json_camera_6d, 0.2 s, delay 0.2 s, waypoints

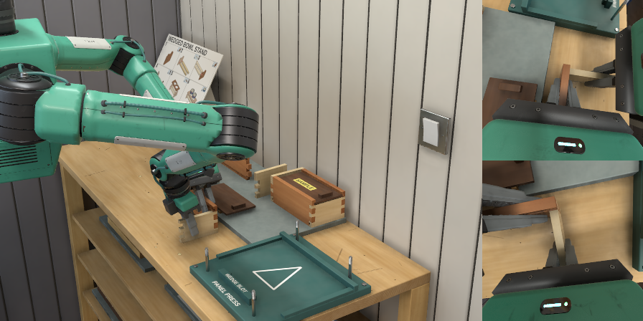R -128 180 1763, 25 84 49, 51 32 -80, 11. L -85 137 1807, 31 93 -20, -87 19 -45, 12. Base. Camera 861, -2 -92 -38
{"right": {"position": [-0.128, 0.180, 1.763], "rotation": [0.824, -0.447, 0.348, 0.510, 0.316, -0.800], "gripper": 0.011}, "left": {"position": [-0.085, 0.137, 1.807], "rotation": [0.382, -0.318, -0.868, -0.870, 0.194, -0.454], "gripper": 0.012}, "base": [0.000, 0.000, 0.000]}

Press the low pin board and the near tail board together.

{"right": {"position": [-0.123, 0.180, 1.762], "rotation": [0.822, -0.459, 0.337, 0.505, 0.314, -0.804], "gripper": 0.000}, "left": {"position": [-0.093, 0.140, 1.802], "rotation": [0.373, -0.315, -0.873, -0.888, 0.152, -0.434], "gripper": 0.000}, "base": [0.000, 0.000, 0.000]}
